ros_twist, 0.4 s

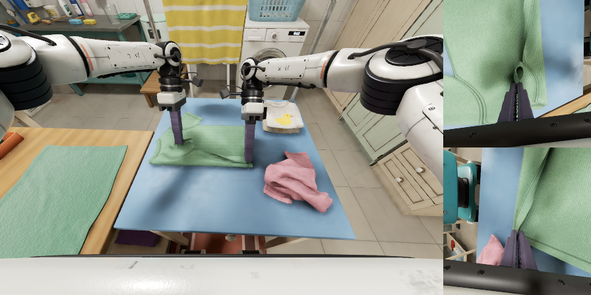R 420 -87 827, -64 2 -77, 77 -3 -64, 5. L 491 153 828, -42 1 -91, -91 3 42, 3. Base. Head 0 52. Camera 145 0 1228, 61 0 -79, 0 -100 0

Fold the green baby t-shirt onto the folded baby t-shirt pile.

right_twist: {linear: {x: -0.005, y: 0.000, z: -0.002}, angular: {x: 0.00, y: 0.00, z: 0.00}}
right_gripper: {position: 0.007}
left_twist: {linear: {x: -0.009, y: 0.001, z: -0.005}, angular: {x: 0.00, y: 0.02, z: 0.00}}
left_gripper: {position: 0.000}
cmd_vel: {linear: {x: 0.000, y: 0.000}, angular: {z: 0.000}}
head: {pan: 0.00, tilt: 0.00}
